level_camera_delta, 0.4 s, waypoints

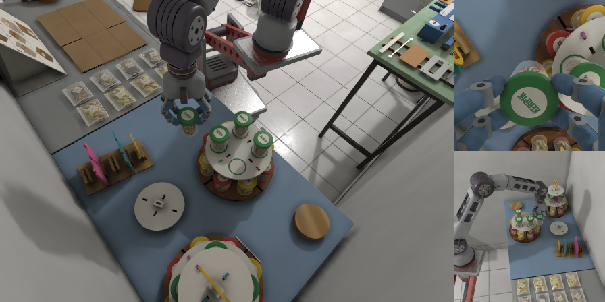R -69 503 388, -1 100 -1, 100 1 7, 41, tips 19 -29 146, 18 28 146, -18 28 146, -18 -28 146. Base. Camera 1543, 6 87 49, 100 -7 0

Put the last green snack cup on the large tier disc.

R624460435500505499486t500509497i500487497m500486496r500514497 B500500500
